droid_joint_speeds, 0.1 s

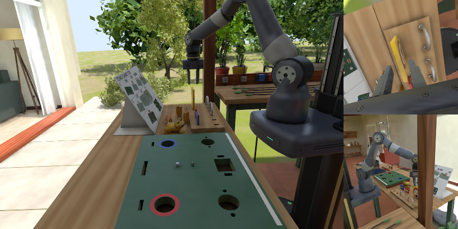R joints 57 38 77 0 65 42, 331 -415 173, 0 0 -100, -99 15 0, 33. Torso joints 507. Base. Camera 599 677 393, -12 -93 -34, -99 14 -5

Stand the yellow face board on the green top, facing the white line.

[-0.03, 0.19, 0.12, 0.00, -0.31, 0.04, 0.77, 0.000, 0.000, 0.000, 0.00]
